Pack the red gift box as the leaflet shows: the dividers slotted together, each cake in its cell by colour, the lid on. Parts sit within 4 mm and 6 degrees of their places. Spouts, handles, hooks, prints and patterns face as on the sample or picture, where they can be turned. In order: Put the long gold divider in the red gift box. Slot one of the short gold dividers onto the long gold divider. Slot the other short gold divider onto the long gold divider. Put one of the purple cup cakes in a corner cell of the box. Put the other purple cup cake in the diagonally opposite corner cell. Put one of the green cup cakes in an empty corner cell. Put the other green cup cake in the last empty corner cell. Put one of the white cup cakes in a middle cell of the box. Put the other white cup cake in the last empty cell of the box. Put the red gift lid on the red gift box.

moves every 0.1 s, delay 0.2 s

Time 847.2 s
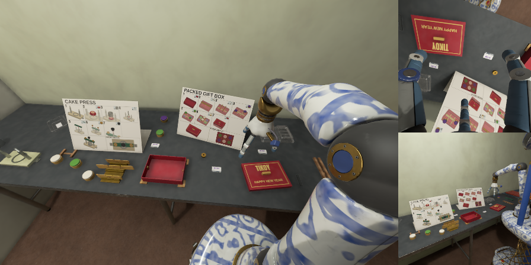C547 R559623347500600499405501531142t500418647i571541647m429541647e552534270

hold
B500502501
B499508505
B497517511
B495525516
B494532520
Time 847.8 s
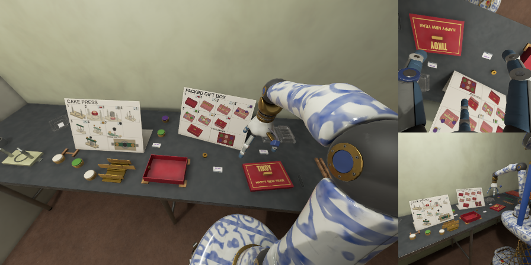C547 R559623347500600499405500531142t500418647i571541647m429541647e553534270

B493538524
B493542527
B492545529
B492545528
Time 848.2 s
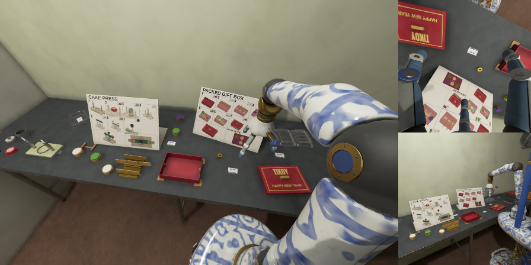C547 R559623347500600499405500531142t500418647i571541647m429541647e555534270

B492545528
B492542527
B493538525
B494532521
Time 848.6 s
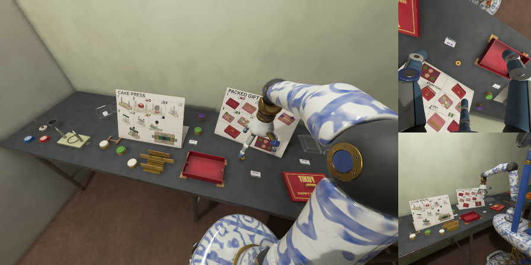C547 R559623347500600499405501531142t500418647i571541647m429541647e555534270

B496526516
B497519511
B498510506
hold
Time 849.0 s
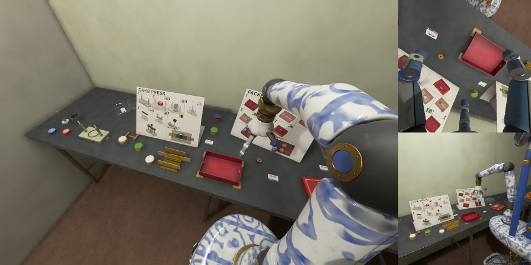C547 R559623347500600499405501531142t500418647i571541647m429541647e554534270

hold
hold
hold
hold
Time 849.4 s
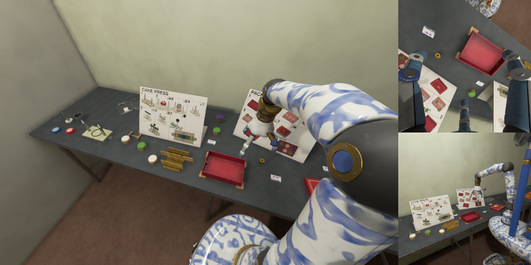C547 R559623347500600499405500531142t500418647i571541647m429541647e552534270

hold
R494502501500503500500t500505500i495497500m505497500
R486505503500507500500t500511500i491495500m509495500
R476509506500511500500t500511500i490494500m510494500
R468512508500515500500t500510499i491495499m509495499
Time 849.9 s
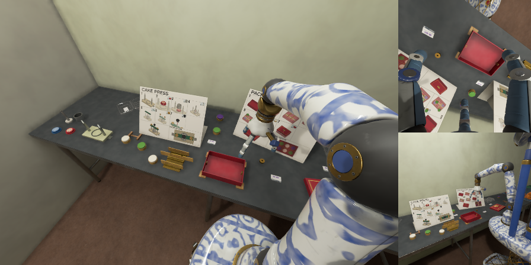C547 R558623347500600499406500533142t500419647i569540647m430540647e552534271

R463514509500518500500t500507500i491495500m509495500
R461514509500518501500t500505500i490495500m510495500
R460515509500519501500t500505500i490494500m510494500
R460515509501519501500t500506500i490494500m510494500
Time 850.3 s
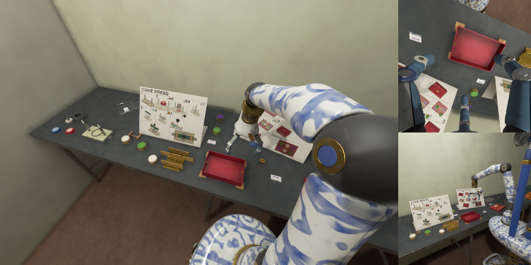C547 R548627350501600499413501549119t500432647i558534647m442533647e550535275

R460515509501519501500t500508500i490494500m510494500
R460515509500519501500t500508500i490494500m510494500
R459515510500519500500t500509500i490494500m510494500
R460515509500519500500t500509500i490494500m510494500
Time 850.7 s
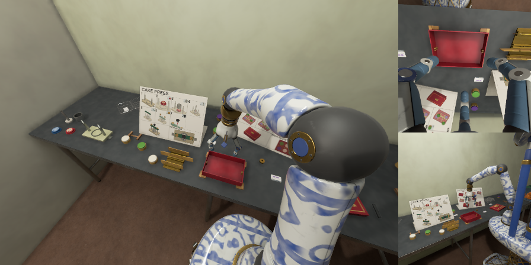C547 R529635354500600499432501574093t500441647i545526647m455526647e545538282

R460514509501519501500t500509500i489494500m511494500
R461514509501519501500t500510500i489494500m511494500
R461514509500519501500t500512500i489494500m511494500
R461515510500519501500t500512500i489493500m511494500
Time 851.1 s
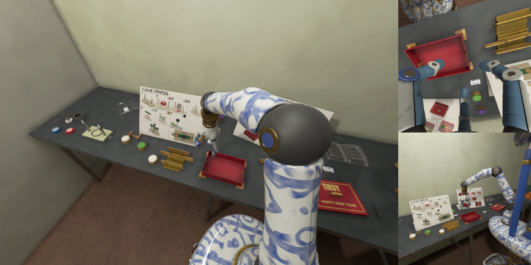C547 R511641358500600499456501590067t500452647i533519647m467519647e538543290

R461515510501519500500t500512500i489493500m511493500
R462514508501519500500t500513500i495497500m505497500
R465514507501519501500t500513500i495497500m505497500
R468514507500520501500t500513500
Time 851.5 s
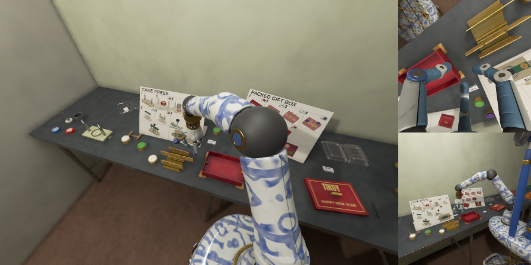C547 R494648362500600499484501599038t500466647i520512647m480512647e528550297

R472513507500519501500t500507497i487493495m512493495
R474514506501518500500t500502499i498499499m502499499
R473518506501513500500t500502500
R472521506500508500500
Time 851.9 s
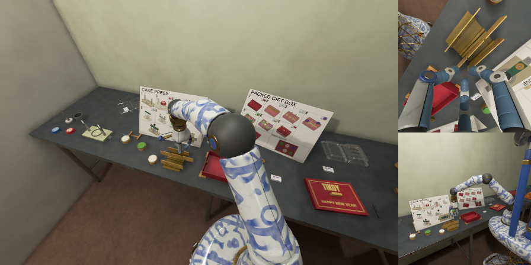C547 R480654365500600499513501599018t500481646i514508646m486508646e518558302

R479521505500504501500
R489518503
R495510501
hold
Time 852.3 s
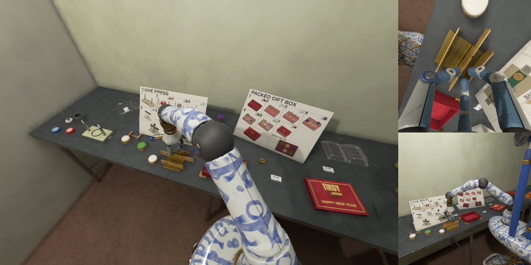C547 R470662368500600499527501596017t500483646i514508646m486508646e510567306

hold
hold
hold
R504503502t500502500i499499500m501499500
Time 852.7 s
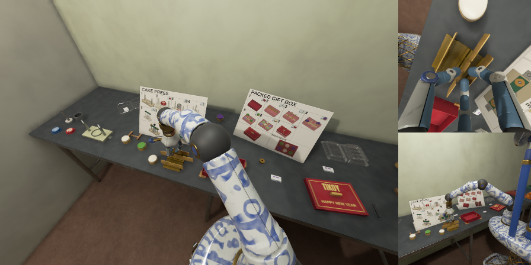C547 R468665368500600500527500596017t500483646i514508646m486508646e509569307

R507507504t500503499i496498498m504498498
R505510504t500501500i499499500m501499500
R502512501t500503499i497498499m503498499
R500512500t500507497i492495496m508495496
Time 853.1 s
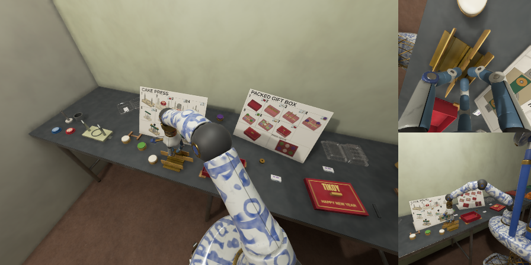C547 R470666369500600500527500596014t500485646i513507646m487508646e510569307

R500511500t500503501i498499501m502499501
R500506500t500501502i499500502m501500502
Rt500495502i501501503m499501503
Rt500503497i496497497m504497497
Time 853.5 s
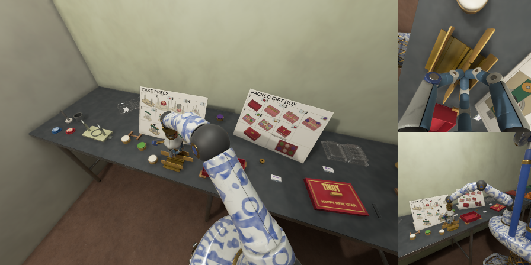C547 R470672370500600500527500596004t500489645i508505645m492505645e509572309

Rt500513494i486491491m514492491
Rt500517492i482489487m518489487
R500500500m516490489
hold
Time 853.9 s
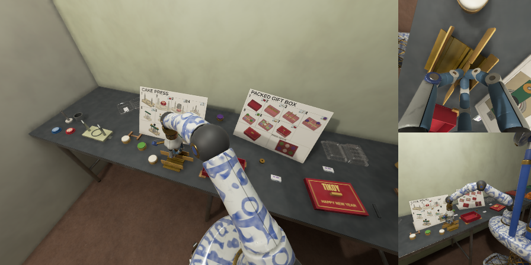C547 R470672370500600500527500596000t500491645i506504644m494504644e509572309

hold
hold
R500491500
R502481500
R508471497
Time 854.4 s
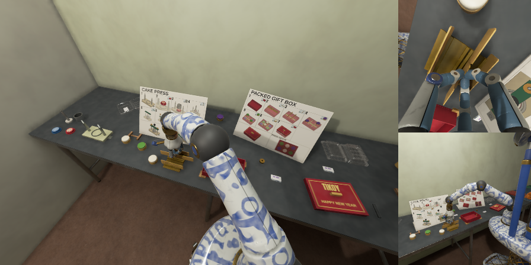C547 R470672370500600500527500596000t500491645i506504644m494504644e509572309

R518465495
R533472490
R546484486500501499500
R552493485500502499500
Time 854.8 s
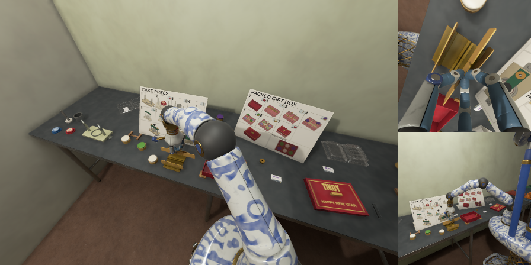C547 R474661369499600500527500596000t500491645i506504644m494504644e513565305

R553497485
R554499485499501500500
R554500484
R553500484500502499500
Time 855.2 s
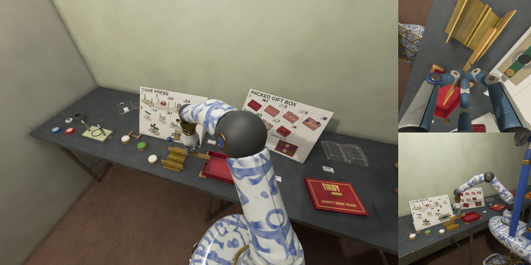C547 R494657362500600501528499596000t500491645i506504644m494504644e524552299

R553501484
R552504485
R547506487499501499500
R534508491
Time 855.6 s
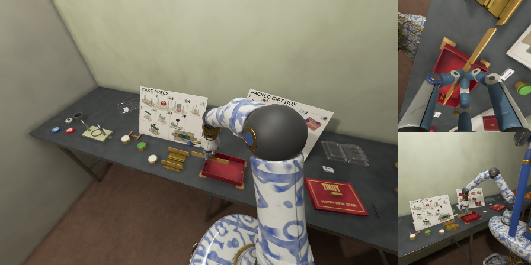C547 R517657355500600501530499595000t500491645i506504644m494504644e535545292

R520509494t500514492i485491490m515491490
R509506497
R503502499
hold
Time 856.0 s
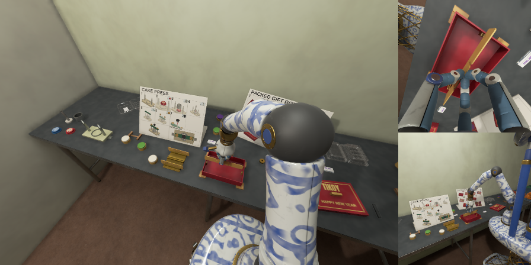C547 R532660351500600500531500595000t500492645i506504644m494504644e541543291

hold
R502502502498501500500
R503504503496501500500
R502505502
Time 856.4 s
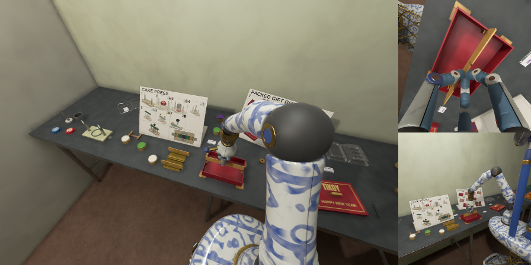C547 R533661351500600500531500595000t500492645i506504644m494505644e541543291

R501505501
R500506500
R500507500
R500507499
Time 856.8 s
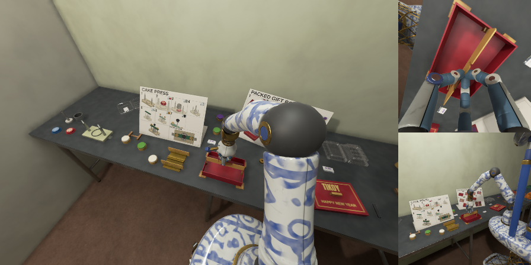C547 R534663352500600496532503595000t500492645i506505644m494505644e541545294

R500507499
R500507500
R500505501
R500503500
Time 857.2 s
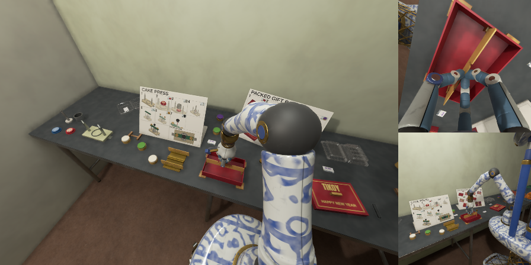C547 R534666351500600496532503595000t500492645i506505644m494505644e541546296

hold
hold
hold
R500502500
R500506500500500501500
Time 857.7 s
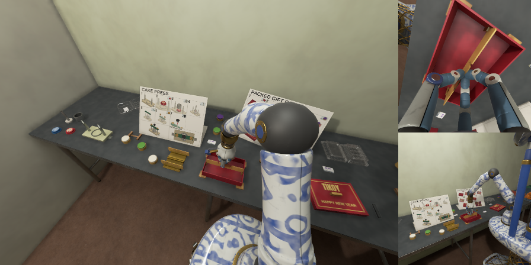C547 R534668351500600496532503595000t500492645i506504644m494505644e541547297

R500508500
R501508500
R501508500
R500507500t500511494i488493493m511493493
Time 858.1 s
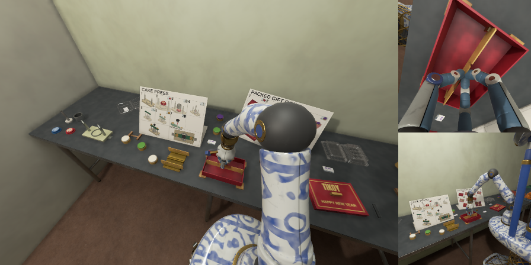C547 R534670351499600496532504595000t500492645i506505644m494505644e541548298

R500505500t500504498i496497498m504497498
Rt500499500i501500500m499500500
R500501500t500499500i501500500m499500500
Rt500498500i502501500m499501500
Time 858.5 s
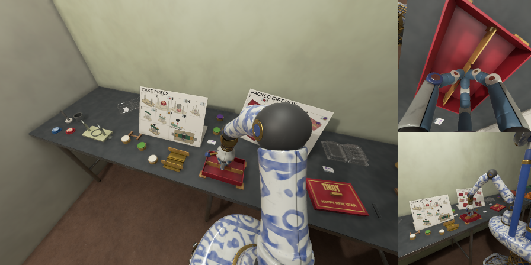C547 R534673351499600496532504595001t500491645i506505645m494505645e541549300

Rt500498500m498501500
Rt500497500i503502500m497502500
hold
Rt500498500i503501500m497501500
Rt500497501i504501501m496501501
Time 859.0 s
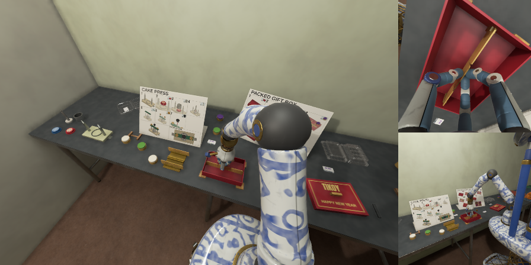C547 R534673351499600496532504595006t500488646i508506645m492506645e541549300

R500499500i504501501
R500492500i503501501m497501501
R499485500t500499500i502501501m498501501
R489479504t500499500
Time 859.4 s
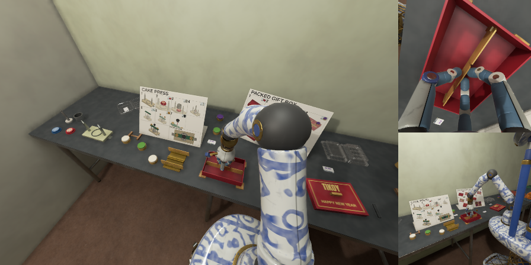C547 R534673351499600496532504595014t500485646i512508646m488508645e541549300

R476477510
R464482515
R456490518501500500500i501500500
R451495520
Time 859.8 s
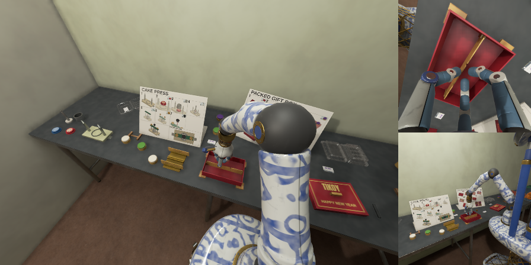C547 R529665354499600497532503595017t500484646i514508646m486509646e539547296

R451498519501500500500
R451499519
R452500519
R452501520502500501500
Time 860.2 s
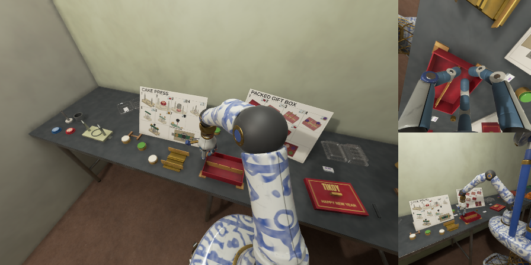C547 R509662362500600497532502595018t500483646i515508646m486509646e530552300

R451501520
R454501518
R458503517502500500500
R468504513
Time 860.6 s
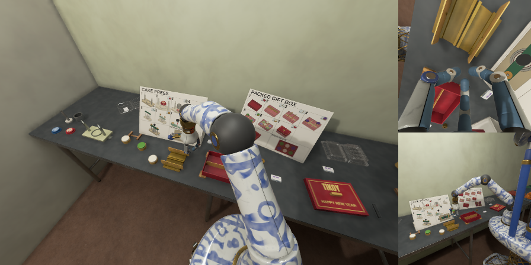C547 R488662370500600499532501595018t500483646i515508646m486509646e519562306

R479505508
R490503504m499500500
R497501502
hold
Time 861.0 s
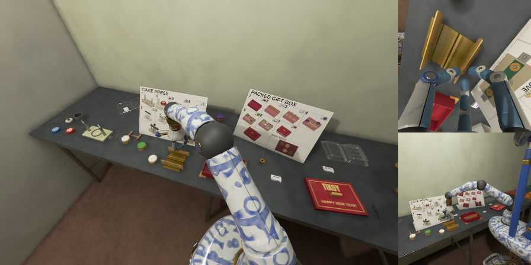C547 R474664376501600500532500595018t500483646i515508646m486509646e512572310

hold
hold
hold
R501505501500499500500
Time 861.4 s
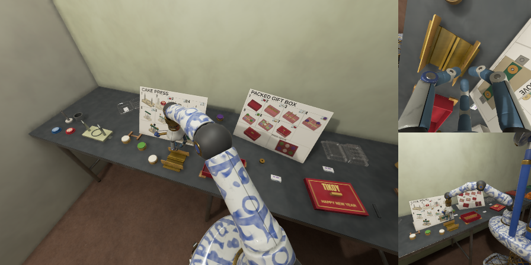C547 R473664377500600500532500595018t500483646i515508646m485509646e511573310

R502510502
R501512502
R500512501t500502500i498499500m502499500
R500512500t500505500i496498500m504498500
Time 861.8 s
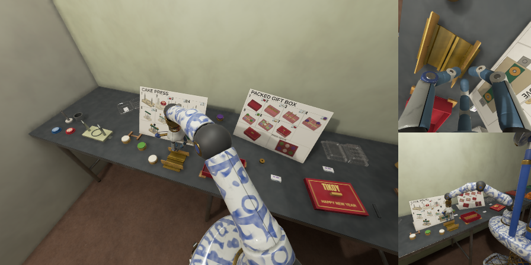C547 R474667377500600500531500595018t500483646i515508646m485509646e511574311

R501511500
R501506500t500505500i496498500m504498500
R500502500t500501499i498499499m502499499
Rt500506497i492495496m508495496
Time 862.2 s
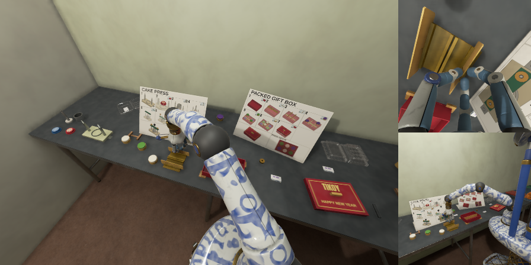C547 R474672377500600500531500595010t500488646i512507647m488507646e511576312

Rt500504500i496498500m504498500
Rt500498501i500500501
Ri503501501m502498501
Rm504497500
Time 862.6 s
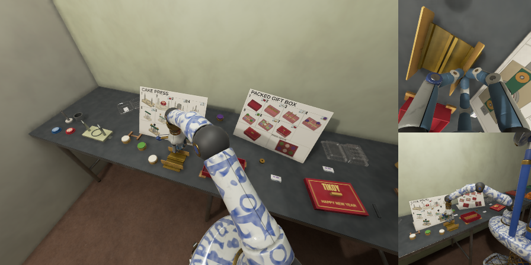C547 R474672377500600500531500595004t500490646i508505646m492506646e511576312

Rt500503499i497498498m503498498
Rt500510496i488493494m510494493
Rt500515492i481489488m516490487
Rt500516491i481489487m518489486
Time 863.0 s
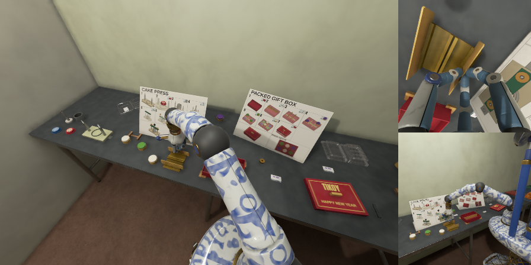C547 R474672377500600500531500595003t500489646i509505646m494504646e511576312

hold
hold
R500491500
R501482499
R507471497
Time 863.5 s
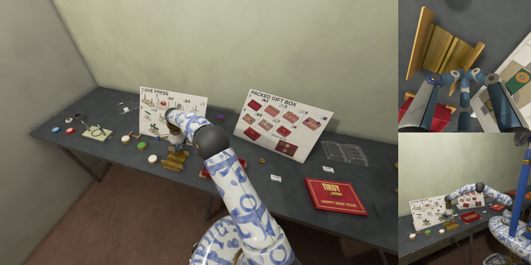C547 R474672377500600500531500595000t500491646i506504645m495503645e511576312

R514466494
R520474492500505500500
R522487490499511500500
R519495491499515500500
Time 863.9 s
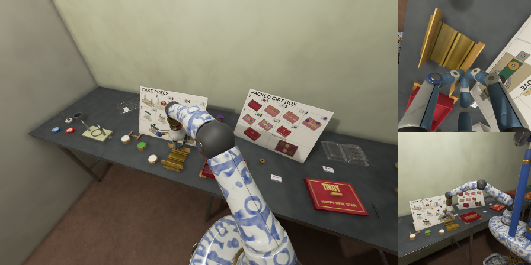C547 R477661376500600501531499595000t500491646i506504645m495503645e513569309

R516497493499517500500
R515498494500518500500
R515498494500519500500t500514492
R516498492499519499500
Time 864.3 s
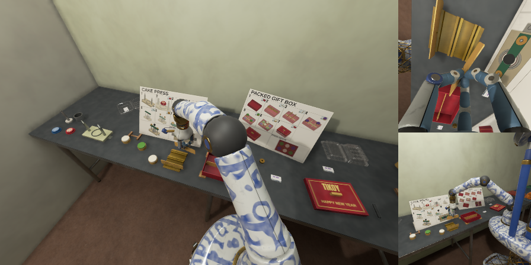C547 R485658372500600500550500587000t500491646i506504645m495503645e517562305

R517498492499518499500
R519499492500518500500
R520499491500519500500
R521500491500519500500
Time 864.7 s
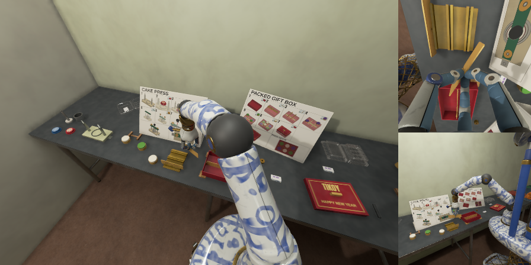C547 R492657369500600500572500569000t500491646i506504645m495503645e519558302

R521500491500518500500
R522499491500518500500
R521500490499518500500
R521500491499519500500
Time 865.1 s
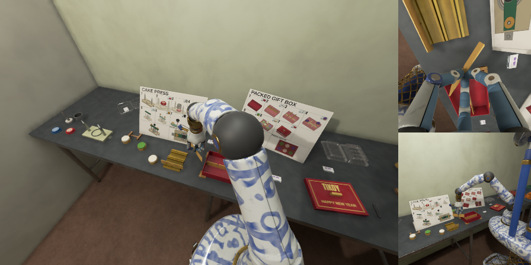C547 R501657365500600500588500547000t500491646i506504645m495503645e521553298

R520500491499518500500
R519500492500518499500
R518501493500519499500
R516501493500519500500
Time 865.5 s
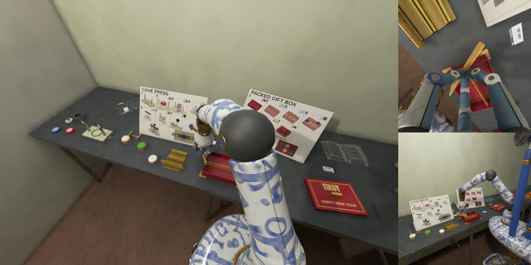C547 R510657361500600500598500521000t500491646i506504645m495503645e524550295

R516501493500518500500e499496494
R515501493500518500500
R514501494500517500500
R518502492500515500500
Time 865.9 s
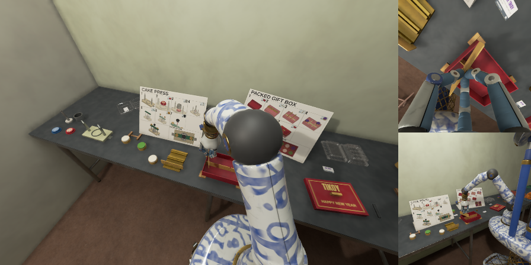C547 R517657358500600500600500493000t500491646i506504645m495503645e524548292

R521504491500511500500
R520507492499506500500
R515508494
R508505496
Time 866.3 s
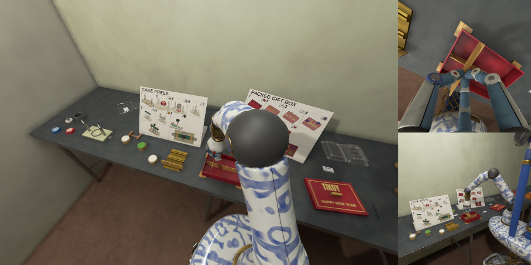C547 R525659355500600500596500471000t500491646i506504645m495503645e526546290

hold
R501500500
hold
R500500500
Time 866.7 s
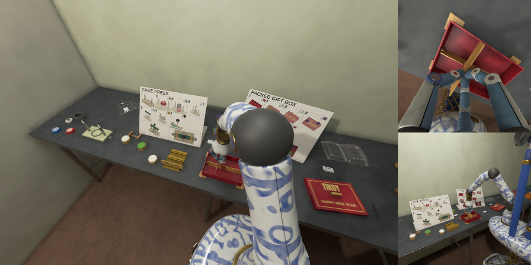C547 R529661353500600499595500469000t500491646i506504645m495503645e527546291

hold
R500501499501500500500
R501503498502500499500
R501505498502500499500
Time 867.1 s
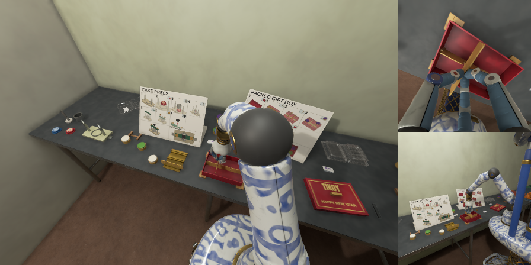C547 R529661353500600499595500469000t500491646i506504645m495503645e527546291

R501507499
R501508500
R500508500
R500506500
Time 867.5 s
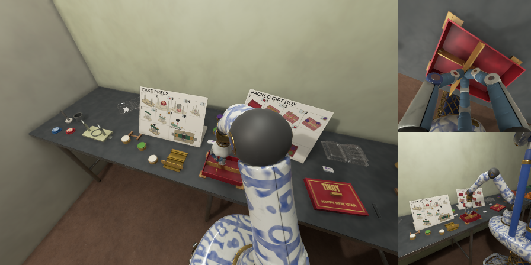C547 R529664353501600502595500469000t500491646i506504645m495503645e527546291

R500503500
hold
R500500499
hold
